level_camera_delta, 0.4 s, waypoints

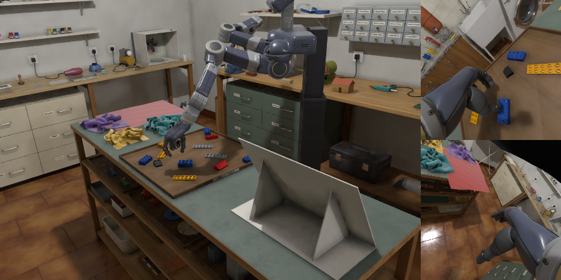R 170 396 2350, 0 100 0, -99 0 13, 96, tips 15 -12 123, 21 106 124, 4 106 125, -13 107 122, -28 104 102. L -179 627 1362, 1 100 0, 89 -1 45, 42, tips 15 -18 124, 24 -75 125, 6 -76 126, -10 -40 66, -21 -39 60. Base. Camera 707, -2 39 92, 100 5 0

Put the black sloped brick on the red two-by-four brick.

R500500500t500500500 L415516522500497501501t500500500i500500500m500500500r500500500l500500500
